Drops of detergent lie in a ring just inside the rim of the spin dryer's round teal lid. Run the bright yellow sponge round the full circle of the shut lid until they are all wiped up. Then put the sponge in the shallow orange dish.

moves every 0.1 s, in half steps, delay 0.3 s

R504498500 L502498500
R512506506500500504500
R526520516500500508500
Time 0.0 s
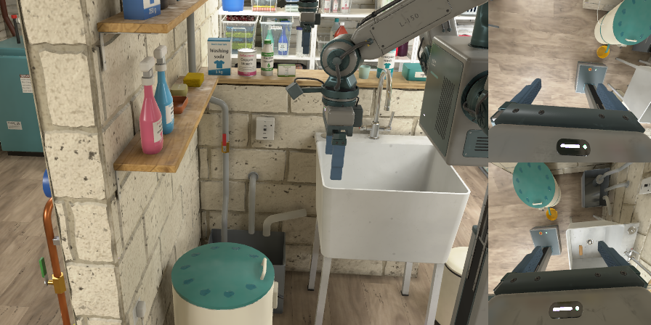C525 R553592672500600500508500600110e639507678 L543606467500600500508500600110e615503439

R536538530502500516500 L504498500
R543552543502500526500
R535560552502498532500
R517558554502498536500
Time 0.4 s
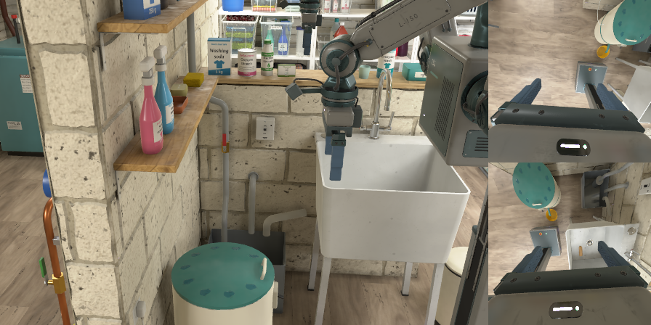C525 R554593673498600500508500600110e641509681 L543606466500600500508500600110e615503439

R495552550502498536500
R473542544504498536500
R456532535504500536500
R442522529504500534500
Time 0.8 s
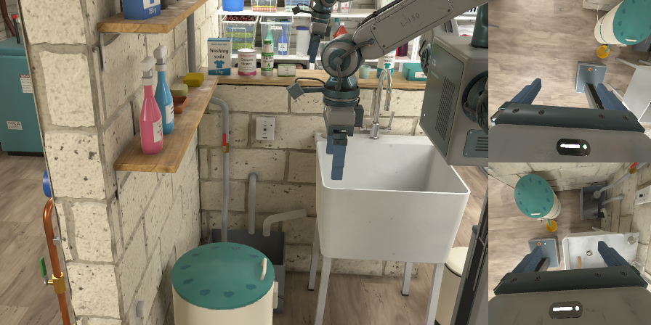C525 R559602681481598501507501600110e655534701 L544606467500600500508500600110e615503439

R434516527504500534500e460694524
R426510529504500534500e438686507
R414506529502500534500
R402504531502500534500
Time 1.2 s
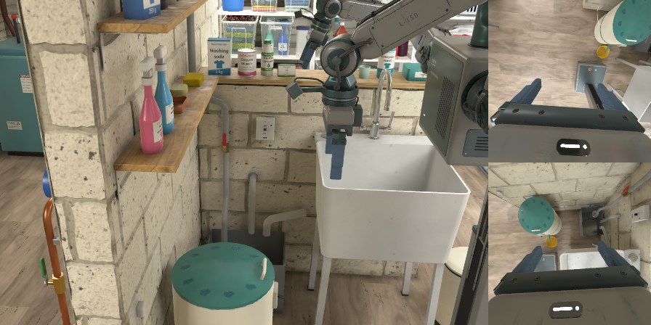C525 R552608687463593502507501600110e657571714 L543606467500600500508500600110e615503439

R388502531502500532500
R376500528504498530500
R368498526504498528500
R364500522504500522500
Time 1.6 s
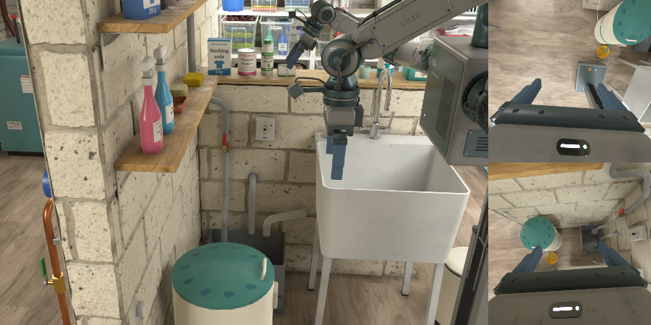C525 R538609692447585503506501600110e646601714 L543606467500600500508500600110e615503439

R366504520502500516500
R366508520
R366512518502500506500
R364514518
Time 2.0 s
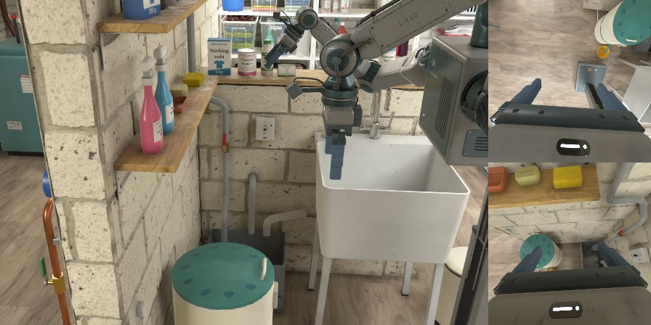C525 R518610697436576503505500600110e625624705 L543606467500600500508500600110e615503439

R362514516
R362512516 L502498498
R364510514
R368508512
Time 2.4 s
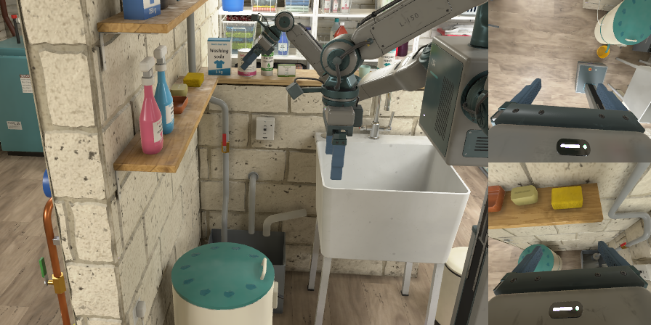C525 R496612700433574503505501600110e601633690 L543606467500600500508500600110e615503439

R380506511
R402504509
R430502507
R462500506
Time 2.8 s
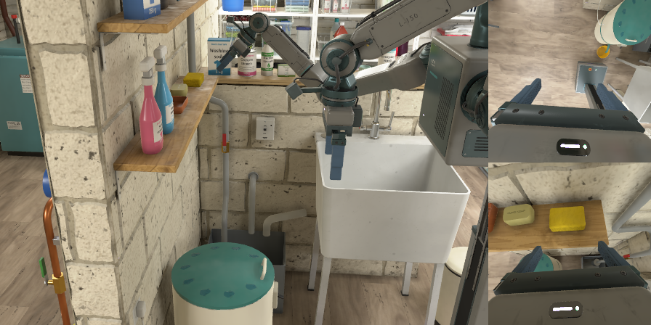C525 R474614702433574503505500600110e582628676 L543606467500600500508500600110e615503439

hold
hold
hold
hold
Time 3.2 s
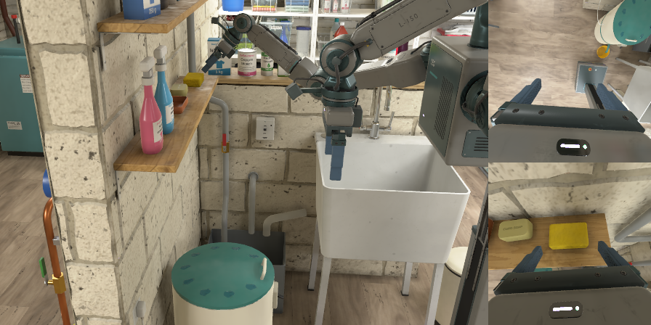C525 R463615702433574503505500600110e572620669 L543606466500600500508500600110e615503439

hold
hold
hold
R504494500
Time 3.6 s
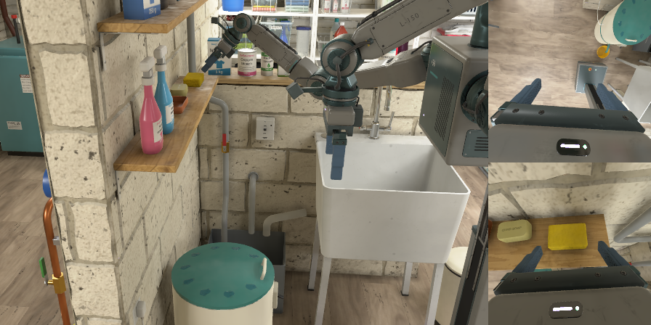C525 R463615703433574504505500600110e571619669 L543606467500600500508500600110e615503439

R506494500
hold
hold
hold
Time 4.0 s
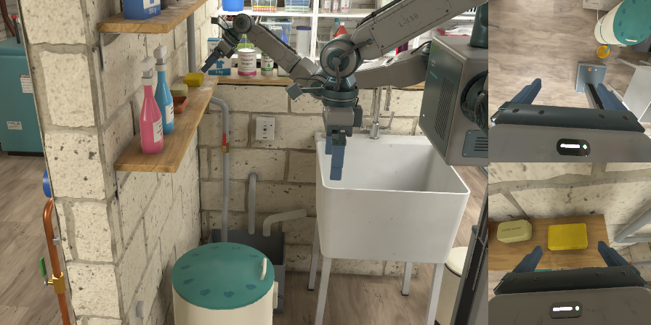C525 R463615703433574504505500600110e571619669 L543606467500600500508500600110e615503439

hold
R490510494
R478524490
R466534490
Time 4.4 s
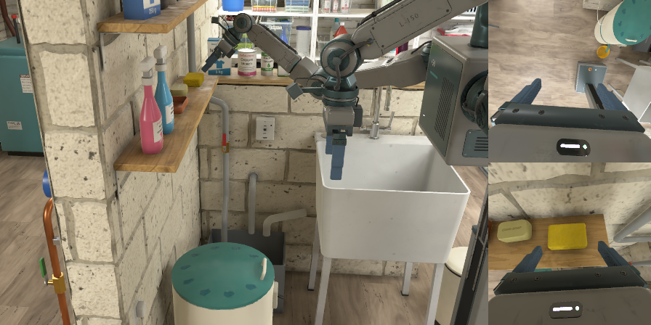C525 R463614703433574504505500600110e572619669 L543606467500600500508500600110e615503439

R460538492
R458536497
R458536499
R460532500
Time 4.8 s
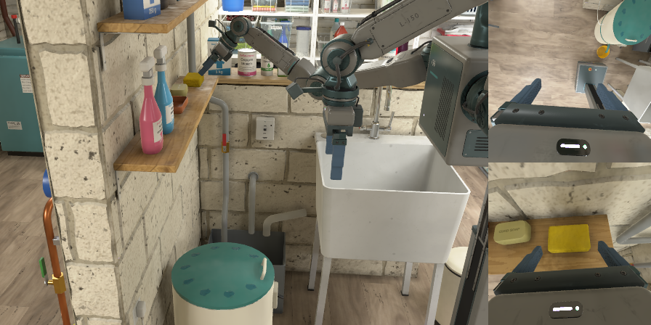C525 R459618702433574504505500600110e570619668 L543606467500600500508500600110e615503439

R466528502
R478516502
R490508500
hold
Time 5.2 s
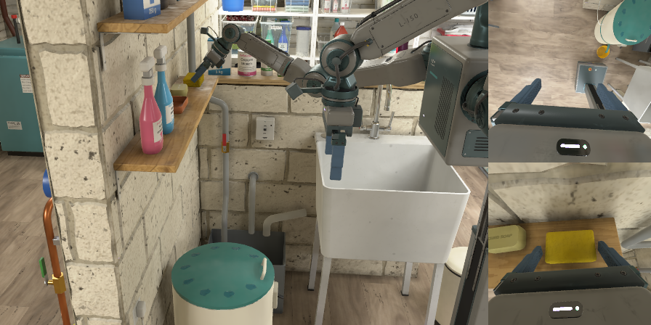C525 R452624702433574504505500600110e567616664 L543606467500600500508500600110e615503439

R502498498500502500462
hold
hold
R504496500500500500500
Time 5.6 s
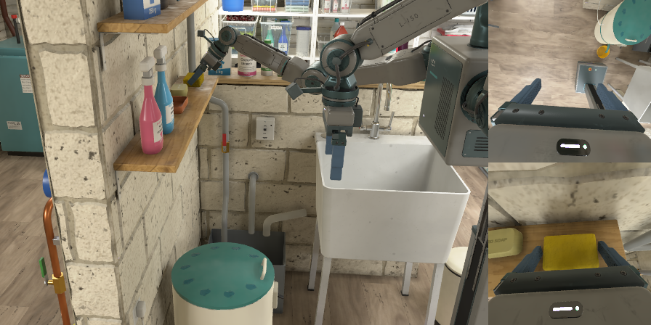C525 R450626702433574504505500600110e565613663 L543606467500600500508500600110e615503438

hold
R504500500
R502498500
R504484500
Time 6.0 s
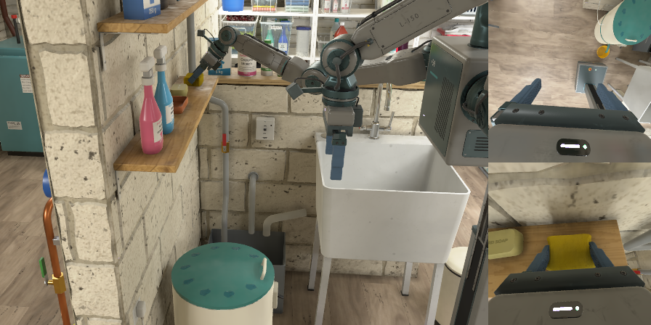C525 R450626702433574504506500600074e565613663 L543606466500600500508500600110e615503438

R510464500
R524438498
R538420496
R536432496
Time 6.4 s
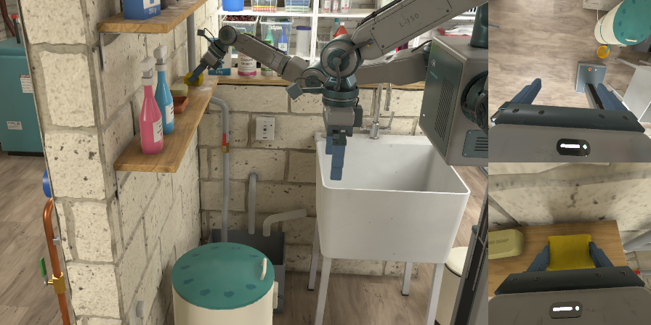C525 R450625702433574504506500600074e565613663 L543606467500600500508500600110e615503439

R526456496
hold
hold
hold
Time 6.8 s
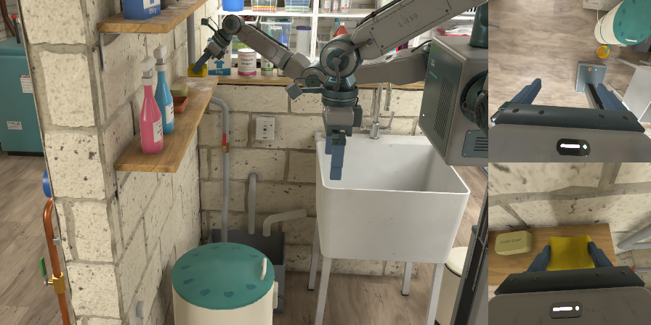C525 R454615701433574504506500600073e566612664 L543606467500600500508500600110e615503439

hold
hold
hold
R526496486
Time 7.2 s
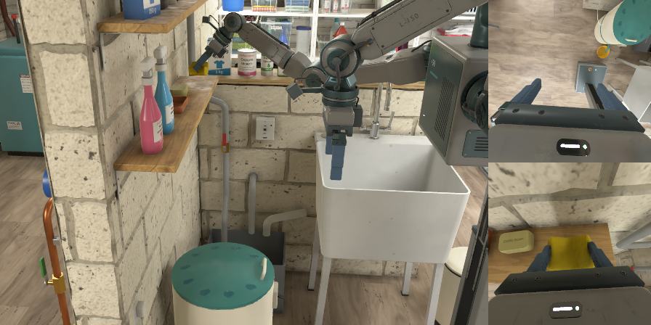C525 R455614701433574504506500600073e566612665 L543606467500600500508500600110e615503439

R550496467
R579498447
R599498433
R611502421
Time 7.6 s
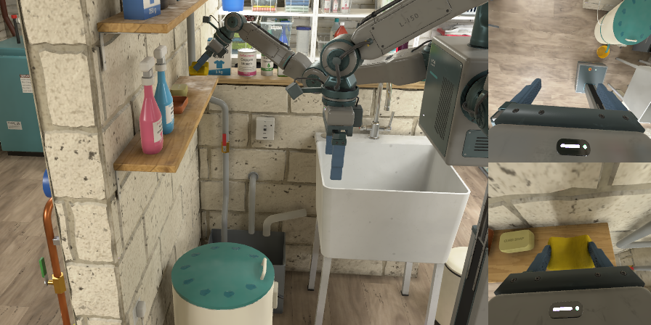C525 R456614701433574504506500600073e566613665 L543606467500600500508500600110e615503438

R615510415
R609528409
R599548407498498500500
R581570405496498502500
